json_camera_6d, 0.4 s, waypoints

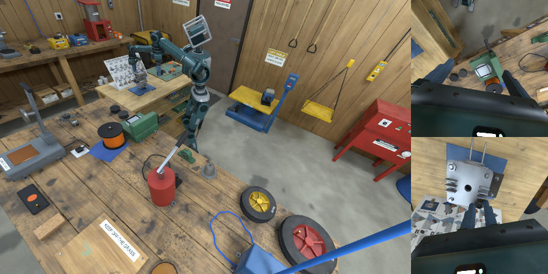R -718 -681 1743, -12 71 70, -16 68 -72, 19. L -327 -468 1199, -12 71 69, 25 70 -67, 110. Base. Camera 1887, 12 -71 -69
{"right": {"position": [-0.718, -0.681, 1.743], "rotation": [0.980, 0.196, -0.031, -0.158, 0.678, -0.718], "gripper": 0.019}, "left": {"position": [-0.327, -0.468, 1.199], "rotation": [0.960, -0.094, 0.265, 0.253, 0.698, -0.670], "gripper": 0.110}, "base": [0.000, 0.000, 0.000]}

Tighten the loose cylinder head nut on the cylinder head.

{"right": {"position": [-0.718, -0.681, 1.743], "rotation": [0.980, 0.197, -0.031, -0.159, 0.678, -0.718], "gripper": 0.000}, "left": {"position": [-0.327, -0.468, 1.199], "rotation": [0.960, -0.094, 0.265, 0.253, 0.698, -0.670], "gripper": 0.110}, "base": [0.000, 0.000, 0.000]}
